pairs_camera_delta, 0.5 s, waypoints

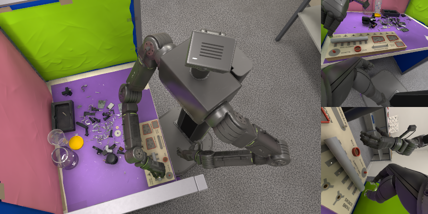R -5 342 1273, 12 84 54, 98 -17 5, 12, tips 13 22 104, 12 55 106, 5 37 57, -8 35 50, -18 34 45. L 139 206 1368, 5 -37 93, 89 -40 -21, 81, tips 13 10 103, 18 -89 104, 3 -90 105, -11 -90 102, -24 -88 86. Base. Camera 1385, 4 -36 -93

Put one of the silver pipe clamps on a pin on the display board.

R: position x=+4 y=+6 z=+8 rotation rx=-1.6 ry=-2.2 rz=-1.8 grip=-12 thumb thumb_x=+0 thumb_y=+6 thumb_z=-1 index index_x=+1 index_y=-6 index_z=-1 middle middle_x=+0 middle_y=+0 middle_z=+0 ring ring_x=+0 ring_y=+0 ring_z=+0 little little_x=+0 little_y=+0 little_z=+0 | L: position x=+0 y=+0 z=+0 | base forward=+0 left=+0 turn_left=+0.0
